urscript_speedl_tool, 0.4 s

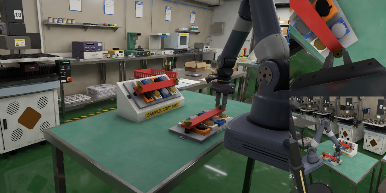R 394 337 1083, 0 100 0, -47 0 88, 29. Base. Camera 404, 1 27 96, 100 -3 0

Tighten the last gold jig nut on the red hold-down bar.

speedl(in_tool([0.000, 0.002, 0.000, 0.00, -0.02, 2.23]), a=5)
rq_move(216)
set_base([0.000, 0.000, 0.000])
